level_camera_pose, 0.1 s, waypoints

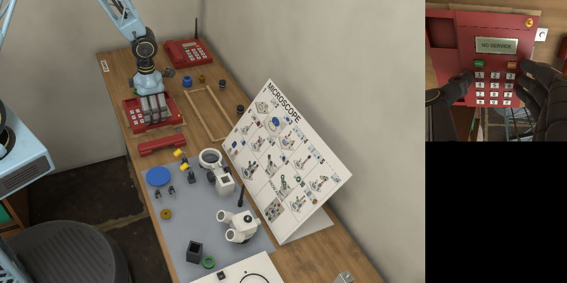R -188 877 989, 1 100 -1, 39 -1 -92, 81, tips 0 -53 176, 30 51 178, 0 51 178, -30 52 178. Base. Camera 933, 4 72 69, 100 -5 0
R453719497501600499539499408081t500500500i500500500m500500500r500500500 B500500500

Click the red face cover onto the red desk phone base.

R453720497500600501539501408084t500498501i500502501m500501500
